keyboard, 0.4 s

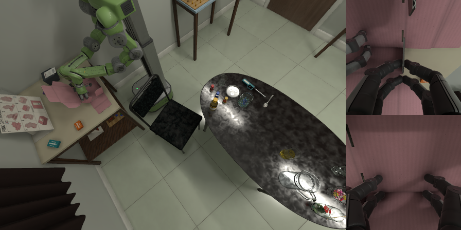R -972 1072 680, -8 99 -8, 66 -1 -75, 79, tips 19 -48 147, 18 48 146, -18 47 146, -18 -48 147. L -894 1004 556, -35 89 -30, 65 0 -76, 0, tips 18 6 146, 18 -7 147, -18 -6 146, -18 4 146. Base. Camera 1092, -12 93 34, 99 13 0

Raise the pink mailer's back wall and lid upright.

R> d4 r10 w5 l1 x3 thumb 0 6 0 index 0 -8 0 middle 0 -6 0 ring 0 5 0 L> d20 f14 w17 k3 j3
